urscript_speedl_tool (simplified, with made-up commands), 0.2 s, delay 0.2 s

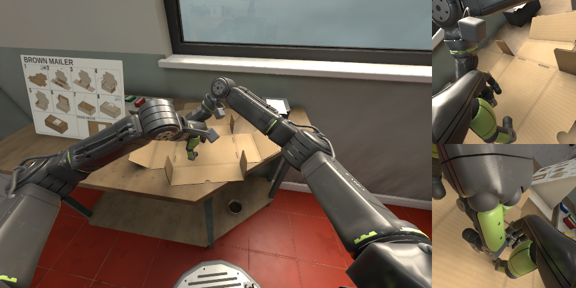R -78 405 450, 1 100 0, -100 1 -5, 31, tips 15 25 124, 21 71 125, 4 70 125, -13 70 122, -27 72 109. L -53 362 351, 3 100 6, -35 6 -93, 29, tips 16 -17 107, 16 -77 108, 7 -43 74, -10 -40 66, -21 -39 60. Base. Head -5 44. Camera 422, 0 69 72, 100 0 0

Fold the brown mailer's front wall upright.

right: speedl(in_tool([0.000, 0.000, 0.000, 0.00, 0.00, 0.00]), a=5)
right: rq_move(189)
right: set_thumb([0.004, 0.038, -0.006])
right: set_index([0.000, -0.028, -0.002])
right: set_middle([0.000, -0.012, -0.004])
right: set_ring([0.000, 0.000, 0.000])
right: set_little([0.000, 0.000, 0.000])
left: speedl(in_tool([0.000, 0.000, 0.000, 0.00, 0.00, 0.00]), a=5)
left: rq_move(179)
left: set_thumb([0.000, 0.000, 0.000])
left: set_index([0.000, 0.000, 0.000])
left: set_middle([0.000, 0.000, 0.000])
left: set_ring([0.000, 0.000, 0.000])
left: set_little([0.000, 0.000, 0.000])
set_base([0.000, 0.000, 0.00])
set_head([0.00, 0.00])
